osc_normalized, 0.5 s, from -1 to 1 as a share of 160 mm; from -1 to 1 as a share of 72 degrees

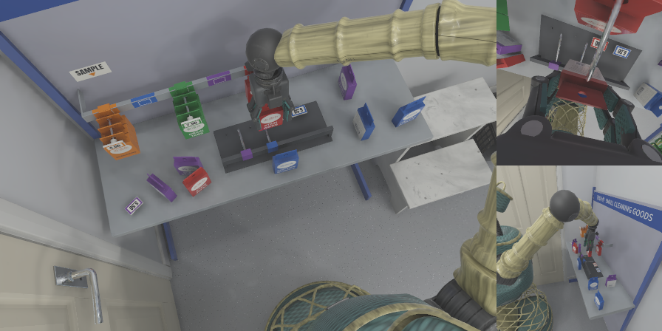R 676 -66 206, -13 2 -99, -14 -99 0, 69. Camera 257 143 1115, 33 -10 -94, -43 -90 -5

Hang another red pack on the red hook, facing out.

[0.132, -0.031, -0.002, -0.003, 0.013, -0.001, -0.19]
